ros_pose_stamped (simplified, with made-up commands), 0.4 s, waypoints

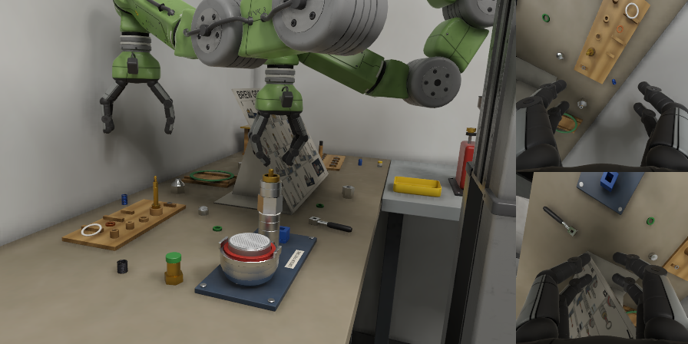R 291 -117 131, 0 0 -100, 86 50 0, 31, tips 18 -23 146, 18 24 147, -18 24 147, -18 -24 147. L 569 -36 183, 1 -3 -100, 86 51 0, 104, tips 18 60 146, 18 -60 147, -18 -60 147, -18 60 147. Base. Camera 40 663 287, 34 -91 -22, -93 -36 3
right_pose: {position: {x: 0.2915, y: -0.1172, z: 0.1307}, orientation: {x: -0.498, y: -0.867, z: 0.000, w: 0.001}}
right_gripper: {position: 0.0312}
right_thumb: {thumb_x: 0.0183, thumb_y: -0.0234, thumb_z: 0.1465}
right_index: {index_x: 0.0184, index_y: 0.0238, index_z: 0.1468}
right_middle: {middle_x: -0.0184, middle_y: 0.0236, middle_z: 0.1467}
right_ring: {ring_x: -0.0184, ring_y: -0.0238, ring_z: 0.1468}
left_pose: {position: {x: 0.5687, y: -0.0355, z: 0.1835}, orientation: {x: 0.495, y: 0.869, z: -0.009, w: 0.013}}
left_gripper: {position: 0.1042}
left_thumb: {thumb_x: 0.0185, thumb_y: 0.0602, thumb_z: 0.1463}
left_index: {index_x: 0.0184, index_y: -0.0600, index_z: 0.1466}
left_middle: {middle_x: -0.0184, middle_y: -0.0604, middle_z: 0.1467}
left_ring: {ring_x: -0.0184, ring_y: 0.0601, ring_z: 0.1467}
base: {forward: 0.0000, left: 0.0000, turn_left: 0.000}

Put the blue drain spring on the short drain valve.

right_pose: {position: {x: 0.2912, y: -0.1170, z: 0.1306}, orientation: {x: -0.498, y: -0.867, z: 0.000, w: 0.001}}
right_gripper: {position: 0.0313}
right_thumb: {thumb_x: 0.0182, thumb_y: -0.0236, thumb_z: 0.1465}
right_index: {index_x: 0.0184, index_y: 0.0237, index_z: 0.1470}
right_middle: {middle_x: -0.0184, middle_y: 0.0233, middle_z: 0.1466}
right_ring: {ring_x: -0.0184, ring_y: -0.0237, ring_z: 0.1468}
left_pose: {position: {x: 0.5870, y: -0.0437, z: 0.1157}, orientation: {x: 0.265, y: 0.963, z: -0.008, w: 0.039}}
left_gripper: {position: 0.1044}
left_thumb: {thumb_x: 0.0185, thumb_y: 0.0607, thumb_z: 0.1463}
left_index: {index_x: 0.0184, index_y: -0.0603, index_z: 0.1466}
left_middle: {middle_x: -0.0184, middle_y: -0.0609, middle_z: 0.1466}
left_ring: {ring_x: -0.0184, ring_y: 0.0605, ring_z: 0.1466}
base: {forward: -0.0002, left: 0.0000, turn_left: 0.000}
